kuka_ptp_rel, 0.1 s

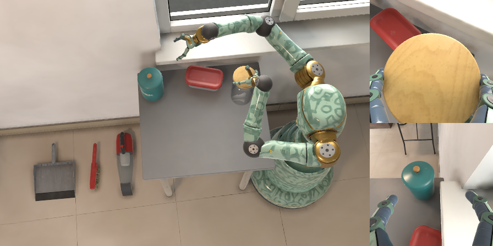R joints 123 56 -94 74 83 -58 108, 600 -320 272, 79 4 -62, 5 -100 0, 75, tips 0 -43 96, 0 43 97. L joints 91 -8 -61 106 61 -92 128, 328 -203 196, 28 -57 -78, -90 -43 0, 83, tips 0 55 93, 0 -52 95. Torso joints 211. Camera 588 570 1839, 0 -34 -94, -100 8 -3

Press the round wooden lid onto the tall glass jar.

R: GRIP(74.9)
L: PTP_REL {A1 -0.39, A2 0.19, A3 -0.15, A4 0.35, A5 -0.23, A6 0.04, A7 0.37}
L: GRIP(81.5)
